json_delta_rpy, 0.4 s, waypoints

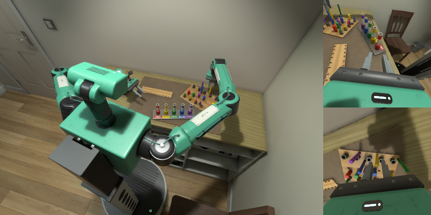R 775 -315 108, 0 1 -100, 3 -100 0, 26. L 466 103 135, -13 -89 -44, -99 15 0, 30. Base. Camera -183 -379 1044, 53 27 -80, 44 -90 -1

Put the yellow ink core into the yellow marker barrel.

{"right": {"position": {"x": 0.3, "y": 0.5, "z": -0.1}, "grip": 0.08}, "left": {"position": {"x": 0.0, "y": 0.3, "z": 0.0}}, "base": {"forward": -0.1, "left": 0.0, "turn_left": 0.0}}
